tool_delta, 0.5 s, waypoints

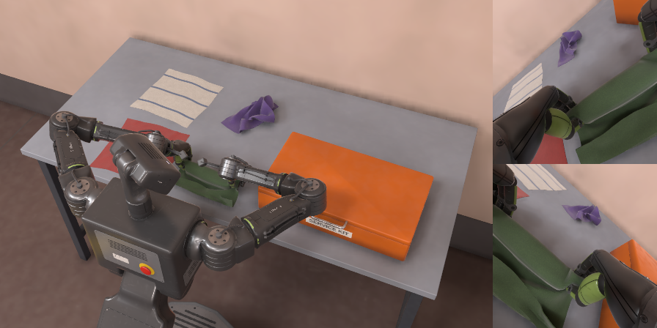R -74 1530 1300, -5 100 2, 31 0 95, 0, tips 18 34 123, 21 49 125, 4 44 124, -12 47 122, -28 85 110. L -260 1531 1389, 6 100 -3, -51 0 -86, 1, tips 20 -37 124, 22 -55 125, 3 -49 127, -13 -47 122, -28 -49 109. Base. Camera 1562, -2 74 67, 100 2 0

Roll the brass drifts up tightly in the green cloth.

R503501486500500500500t502531485i497477488m502492496r500501500l500500500 L503499486500500500499t501464481i498518491m502514492r500500500l500500500 B500500500
